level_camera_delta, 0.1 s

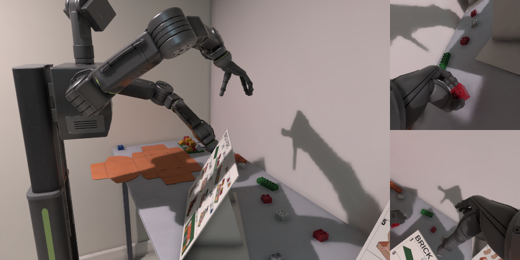R 141 161 1055, 0 100 0, 97 0 26, 81, tips 13 -10 103, 18 89 104, 3 90 105, -11 90 102, -24 88 86. L 118 532 1191, 0 100 0, -95 0 31, 27, tips 12 -19 104, 20 -58 105, 5 -59 105, -8 -34 53, -17 -32 48. Base. Camera 570, 0 27 96, 100 0 0

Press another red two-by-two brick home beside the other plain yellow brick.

R500500500500500500500 L486474546500490500485t502485496i499510498m500508498r500500498l500500498 B500500500
